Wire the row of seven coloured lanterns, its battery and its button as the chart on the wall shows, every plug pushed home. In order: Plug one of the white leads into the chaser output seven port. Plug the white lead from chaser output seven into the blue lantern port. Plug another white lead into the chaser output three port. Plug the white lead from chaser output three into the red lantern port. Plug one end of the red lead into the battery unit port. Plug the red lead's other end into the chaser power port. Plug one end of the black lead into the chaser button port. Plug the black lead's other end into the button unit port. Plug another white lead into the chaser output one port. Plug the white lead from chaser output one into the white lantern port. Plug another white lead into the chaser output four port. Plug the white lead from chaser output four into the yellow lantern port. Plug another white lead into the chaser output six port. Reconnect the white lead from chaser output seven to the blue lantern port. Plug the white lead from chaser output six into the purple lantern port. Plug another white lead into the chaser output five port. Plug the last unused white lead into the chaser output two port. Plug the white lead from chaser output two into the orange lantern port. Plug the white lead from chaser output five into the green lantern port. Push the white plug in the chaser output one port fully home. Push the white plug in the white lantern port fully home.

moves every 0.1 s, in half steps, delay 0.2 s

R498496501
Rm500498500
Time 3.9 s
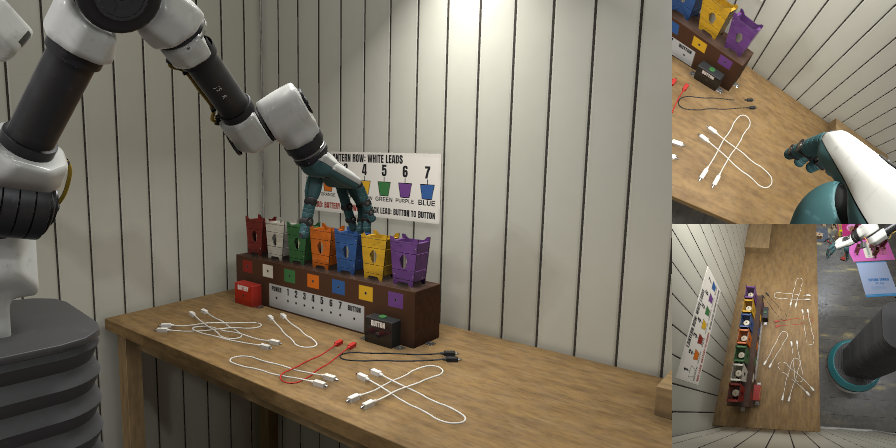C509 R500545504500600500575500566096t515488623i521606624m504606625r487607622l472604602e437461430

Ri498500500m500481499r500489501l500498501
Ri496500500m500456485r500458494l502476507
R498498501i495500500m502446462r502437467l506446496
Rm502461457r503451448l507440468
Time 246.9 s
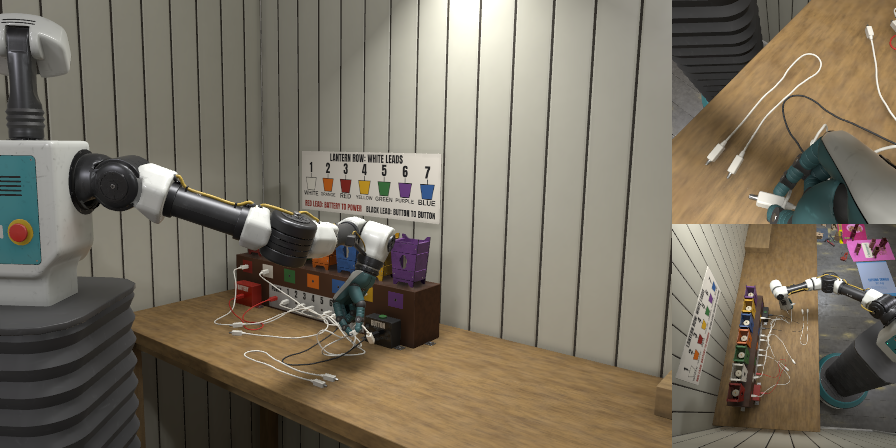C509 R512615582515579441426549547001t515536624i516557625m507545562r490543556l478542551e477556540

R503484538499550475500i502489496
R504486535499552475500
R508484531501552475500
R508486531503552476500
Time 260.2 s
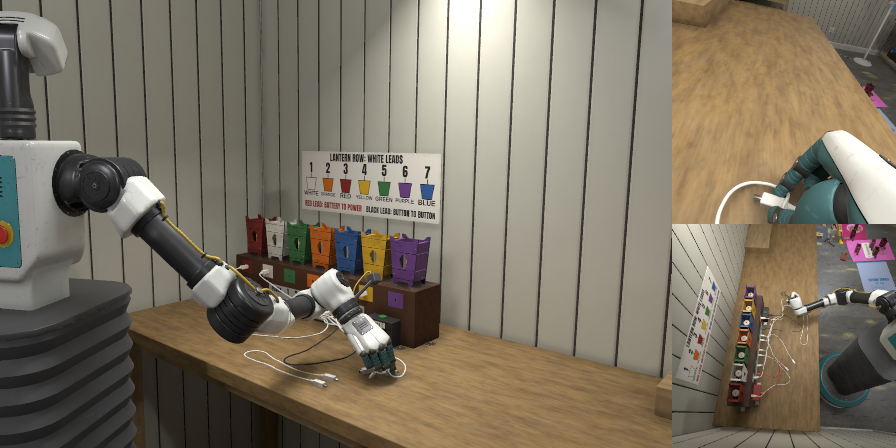C509 R532636569536592518544500410001t513535625i516558626m507544566r490542559l478541554e457585517

R500500500t503511497i502489496m500500499r500500499l501500499
Rt503512497i502488496m500500498r500501498
Rt503513496i502487496l500501498
R498498501t503514495i502486495m500500498r500501498
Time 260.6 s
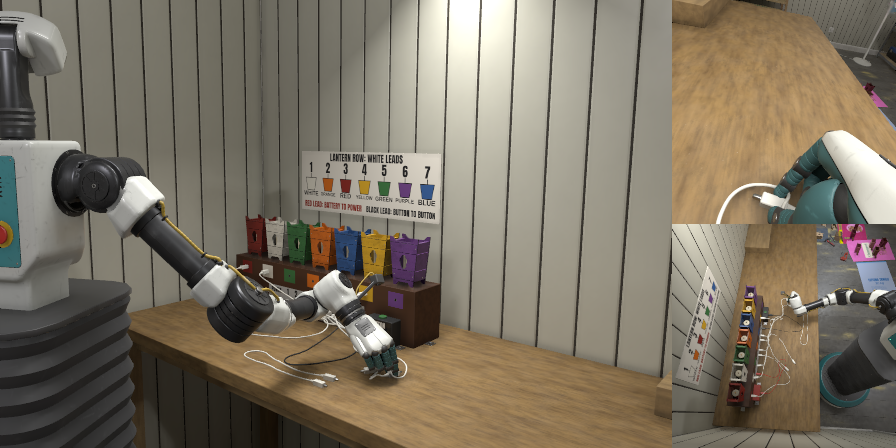C509 R533636568536592518544500410001t513535625i516557626m507544566r490542559l479541553e457585517

hold
Rt503514496
R498496499
hold
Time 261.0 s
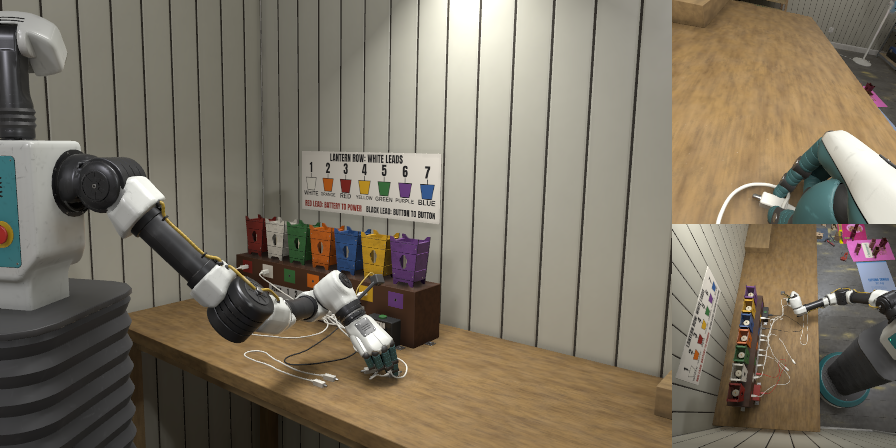C509 R533636568536592518544500410000t513535624i516557626m507545563r490543557l478542551e457585517

hold
R498498501
hold
hold
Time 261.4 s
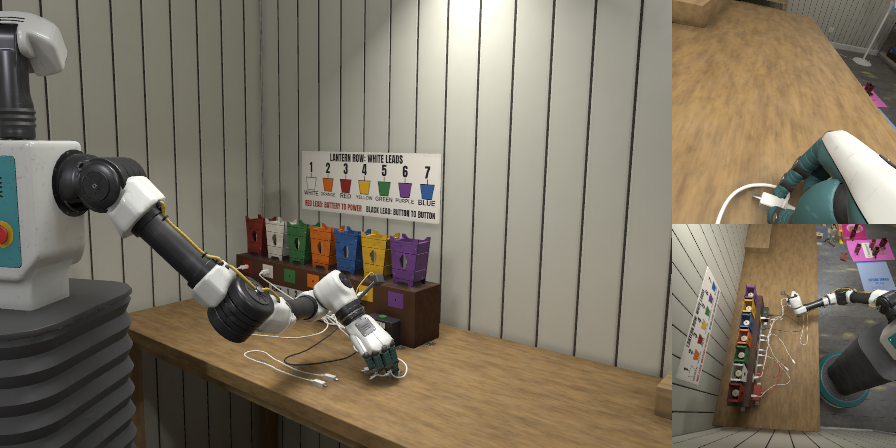C509 R533636568536592518544500410001t513535625i516556626m507545563r490543557l478542551e457585517

hold
Rt503514496i502487496
Rt502507497i501494497m500500502r500498502l500500501
Rt502498499i500504499m500499504r500499503l501498505
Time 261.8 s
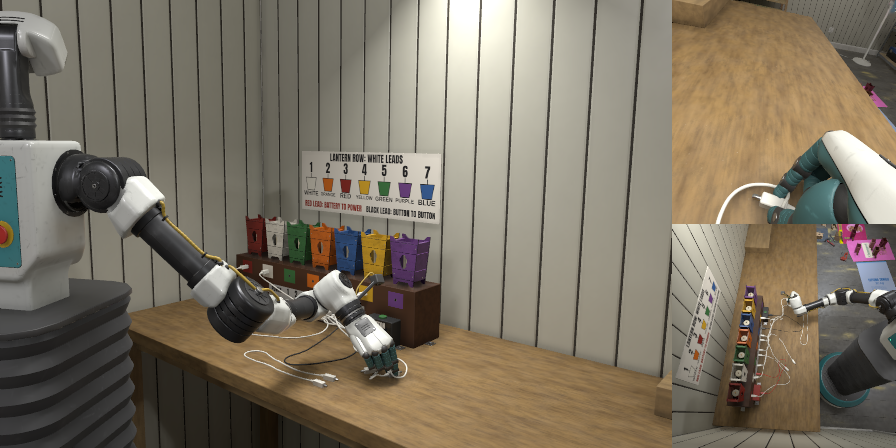C509 R533636568536592518544500410000t513535625i516557626m507545563r490543557l478542551e457585517

Rt502493499i499508499m499499509r500498505
Rt502493500i499509500m499499505l500499503
Rt501493501i498509501r500500502l500500502
Rt500498500i499503500m500500502r500500502
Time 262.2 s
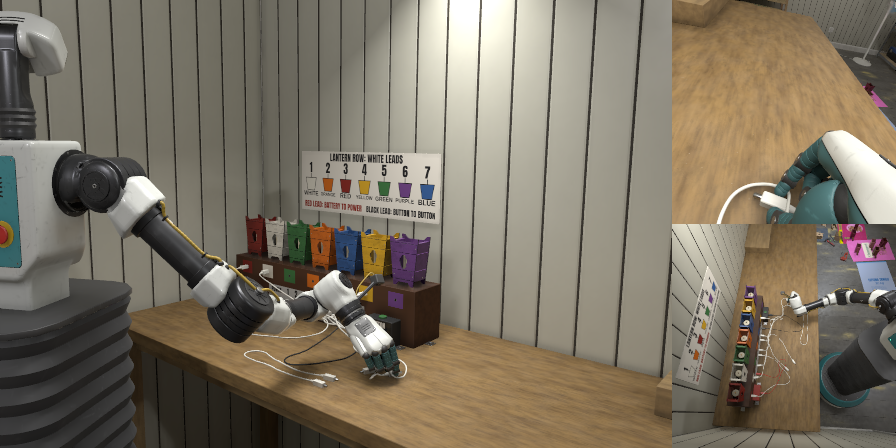C509 R533636568536592518544500410009t515530624i516563625m506543571r490541561l479540556e457585517

Rr500500502l500500502
Rt500501500i500499500m500500502r500500502
Rm500500502r500500502
R496492499r500500502l500500501
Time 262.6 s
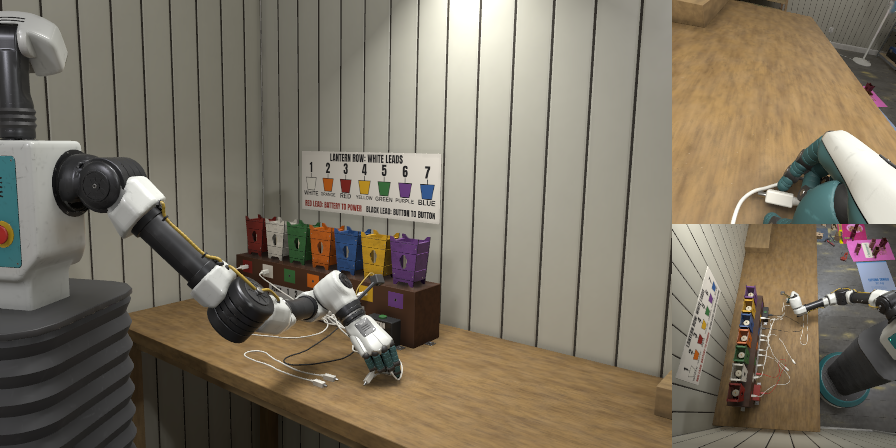C509 R533636568536592518544500410012t515528624i515566625m506543573r490541564l478540558e457585517

R490486499
R486480498r500499501l501499501
R482476497
R483476495
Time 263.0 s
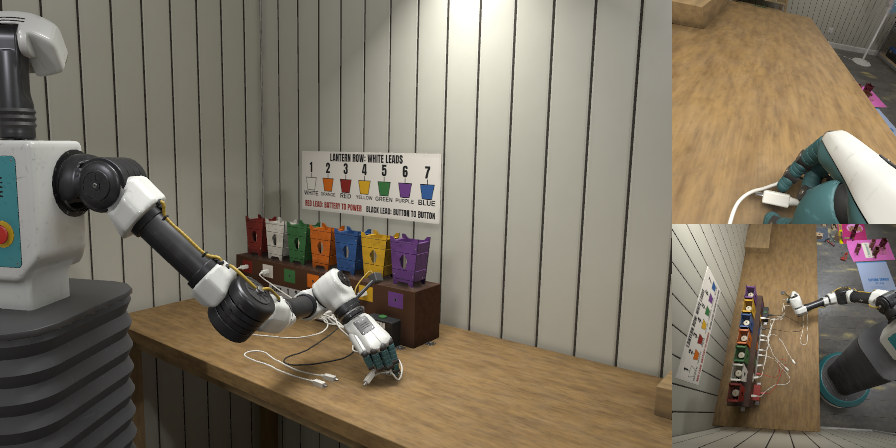C509 R532634568536592518544500410011t515528624i515566625m506543574r490541566l478540559e458584515

R487478496
R488484499
R494490500
hold
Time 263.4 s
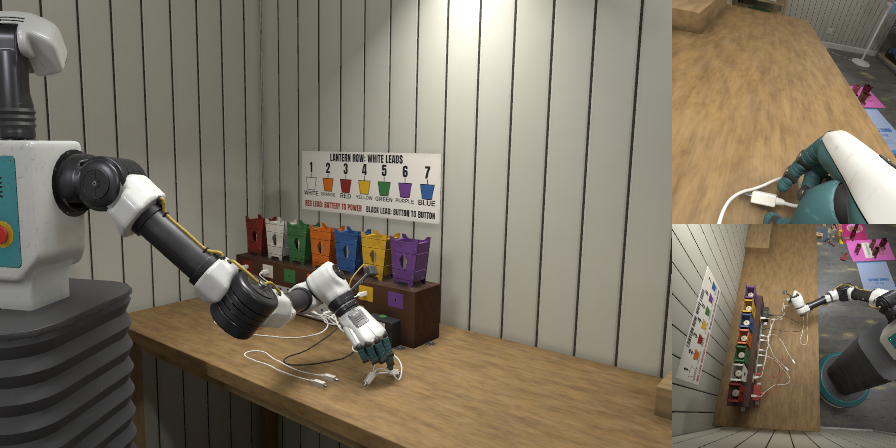C509 R529630567536592518544500410011t515528624i515566625m506543574r490540566l479539560e460581512

hold
hold
R501484504488494505500
R504470507478486512500
R504472507470480518500
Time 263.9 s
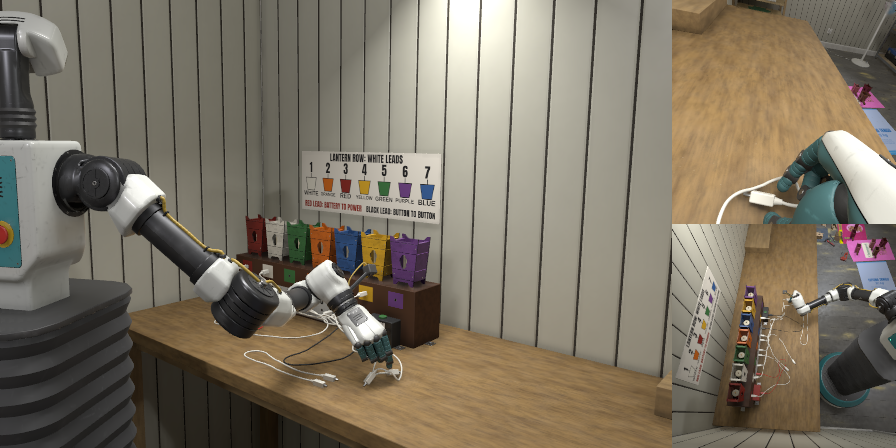C509 R529630567535592517545499411011t515528624i515566625m506543574r490540566l479539560e460581513

R504482507466478523500
R500490506463476527500
R499494504463476527500
R495496503465478527500
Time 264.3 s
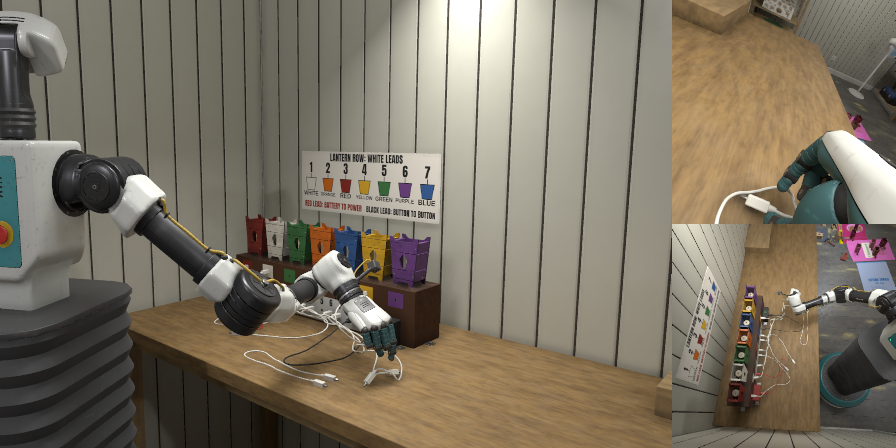C509 R530625568519598499559488420011t515528624i515566625m506543574r490540566l479539560e459583523

R493496502467480526500
R490494499472482523500
R490494499478486519500
R492494500486492511500
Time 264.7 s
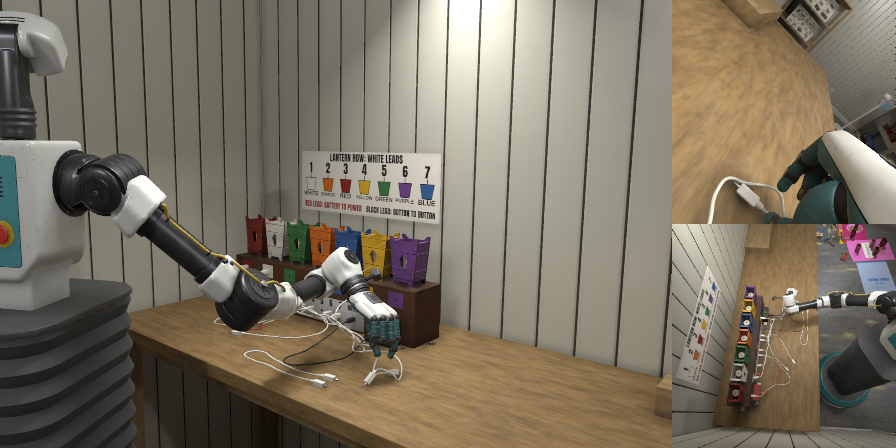C509 R528625568501597475574483435011t515528624i515566625m506543574r490540566l479539560e457585534

hold
hold
hold
B503501497
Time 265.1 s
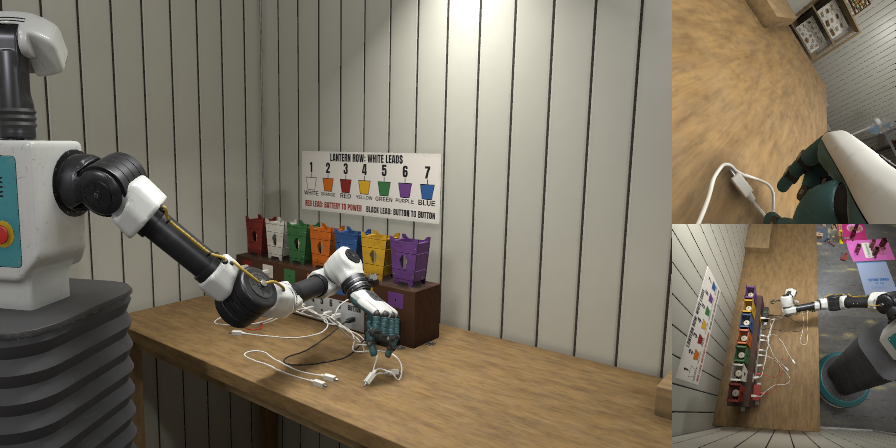C509 R527624568496594467579483441011t515528624i515566625m506543574r490540566l479539560e456585536

B510504488
B521508476
B531511465
B538513457
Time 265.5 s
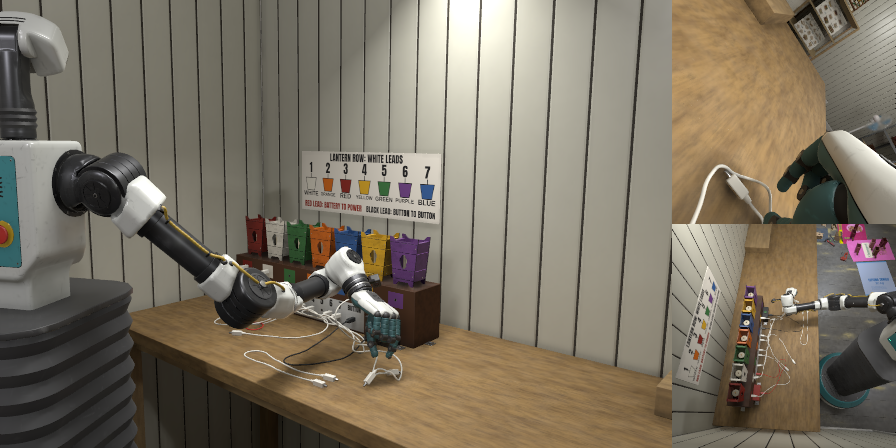C509 R528624565495595468576483437011t515528624i515566625m506543574r490540566l479539560e456585537

B541514453
B540514454
B536512458
B529510466
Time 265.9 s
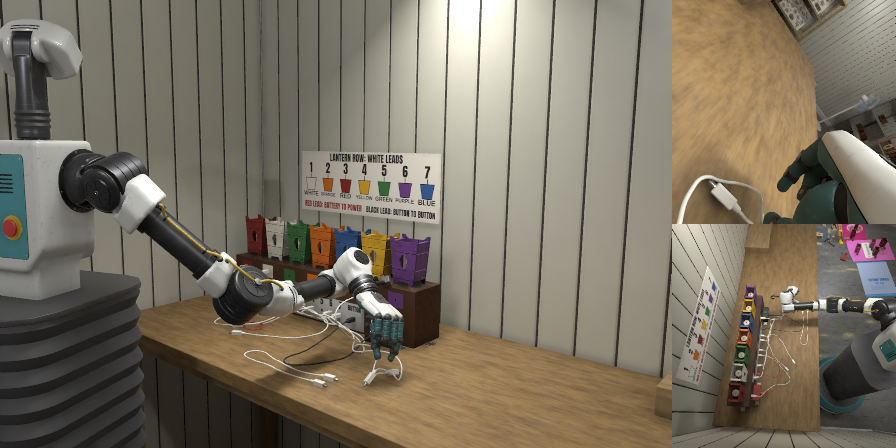C509 R529624560490594468567483428011t515528624i515566625m506543574r490540566l479539560e454585541

B520507477
B509503489
hold
hold
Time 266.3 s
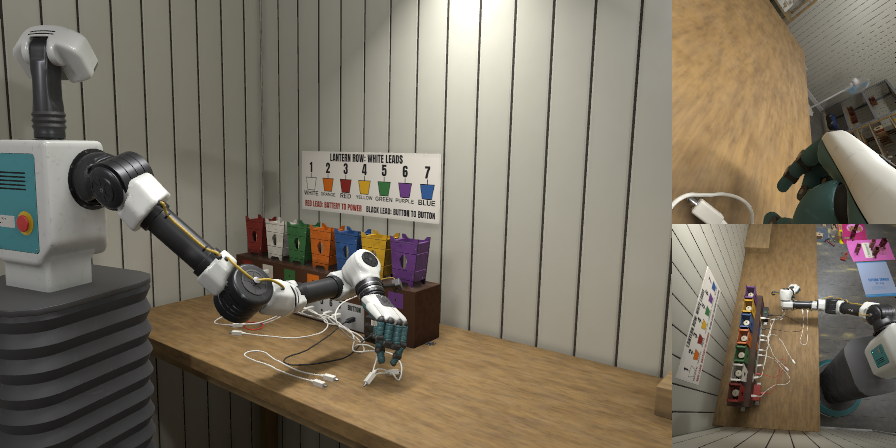C509 R530625557488594469561483423011t515528624i515566625m506543574r490540566l479539560e454585543

hold
hold
hold
hold
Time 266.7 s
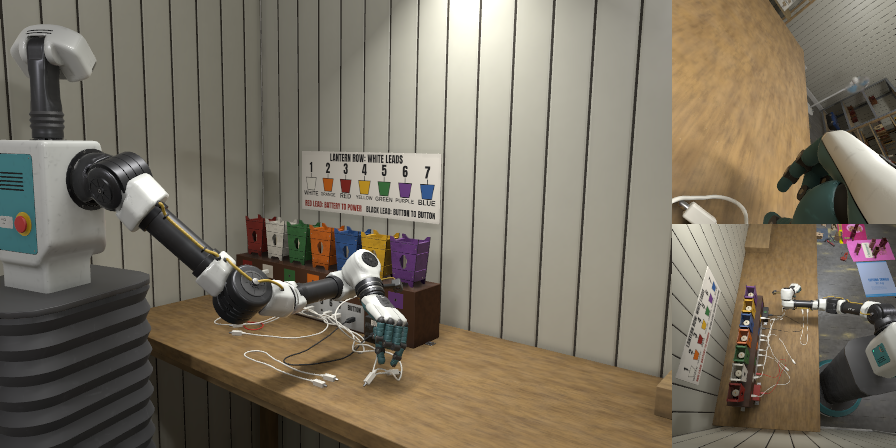C509 R530624556488595470561483423011t515528624i515566625m506543574r490540566l479539560e454585543

hold
hold
R497498503496494507500
R497502510494490515500
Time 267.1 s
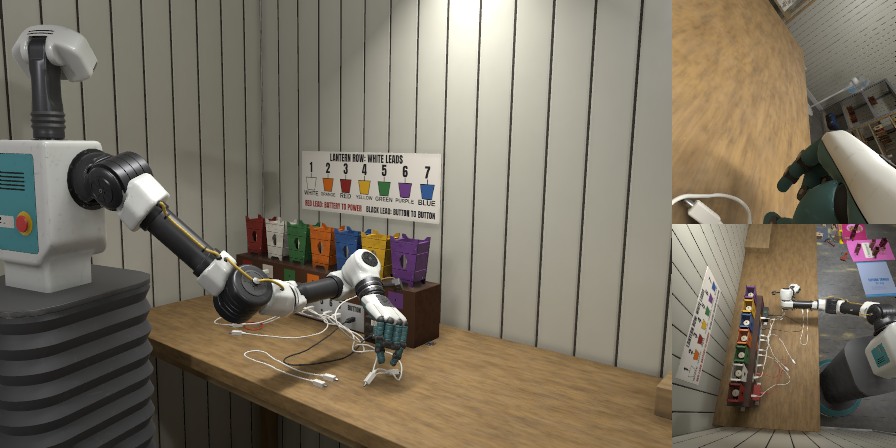C509 R530624556488594469561483423011t515528624i515566625m506543574r490540566l479539560e454585543

R496502515492488521500
R493502517489486524500
R489502516486484525500
R485502516488484528500
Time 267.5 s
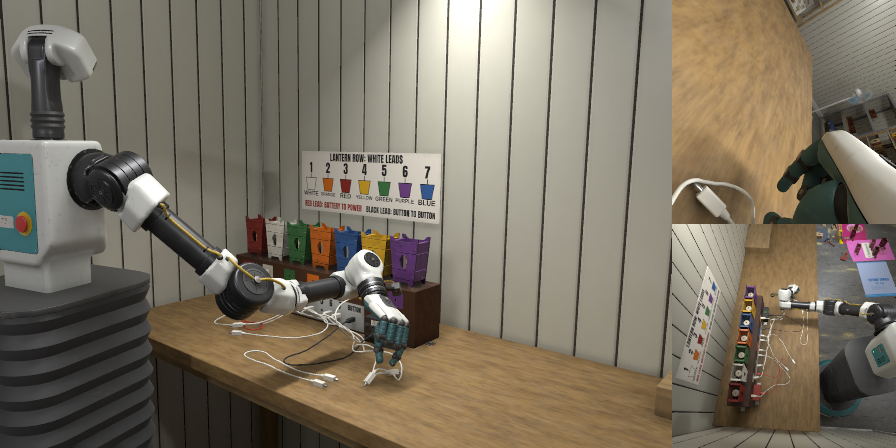C509 R529625559477590462570488430011t515528624i515566625m506543574r490540566l479539560e454584551

R481506515488488526500
R478508510489490522500
R477512508493492517500
R479512506494496513500
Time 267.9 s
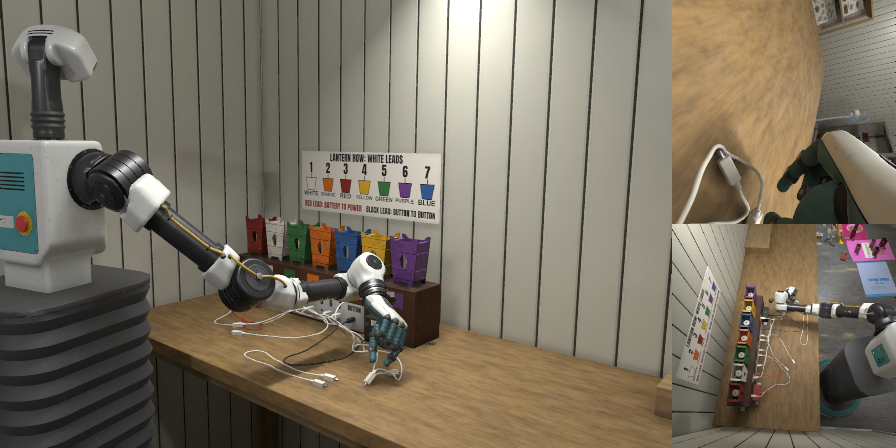C509 R525627562465580451578497438011t515528624i515566625m506543574r490540566l479539560e453584559

R487506502498498508500
R494498500
R496496499500500500500
hold
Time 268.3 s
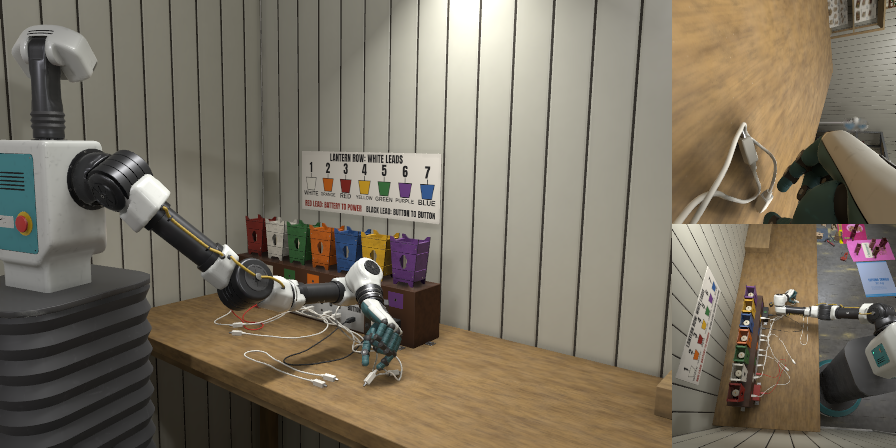C509 R523629562461577449580500440011t515528624i515566625m506543574r490540566l479539560e452584561

hold
R496496493517504484500
R495498488534510470500
R492498483542512464500
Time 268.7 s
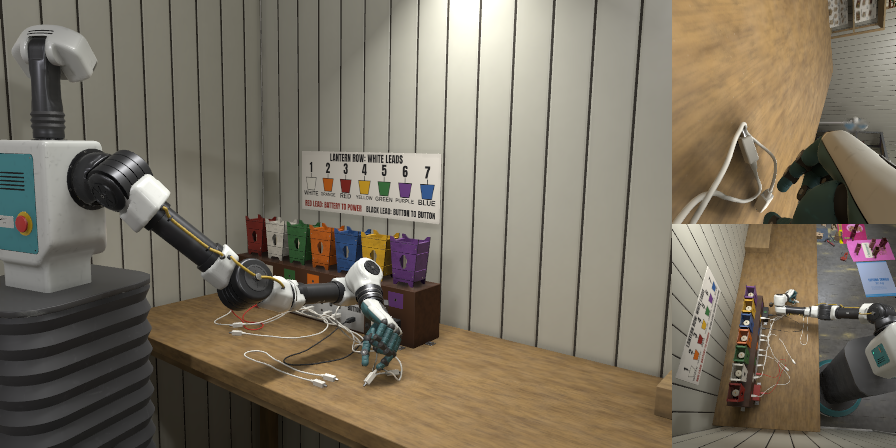C509 R523629562464581453579500439011t515528624i515566625m506543574r490540566l479539560e452586557

R490500483542512462500
R489506486539510468500
R490510491533510474500
R493514496519506485500
